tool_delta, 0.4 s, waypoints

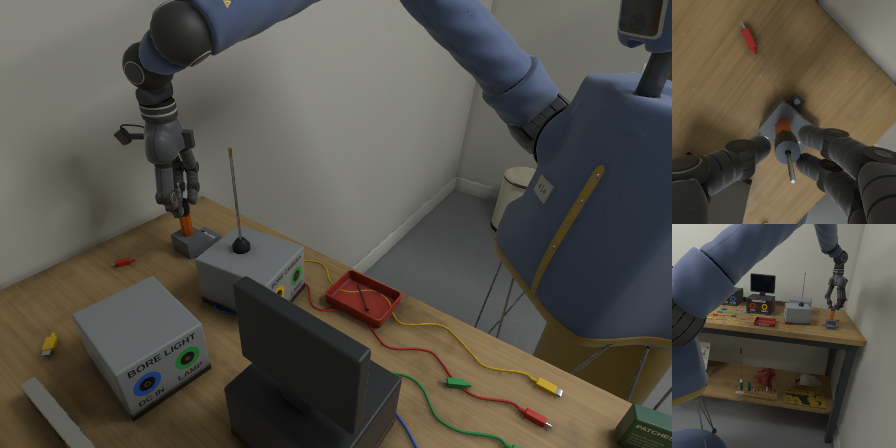R -300 426 718, 0 100 7, -1 -7 100, 25, tips 0 -25 176, 15 23 178, -15 23 179. Base. Camera 552, 2 55 84, 100 -3 0

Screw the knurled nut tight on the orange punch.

R498501500500506410490t500504500i500495499m500494500 B500500500
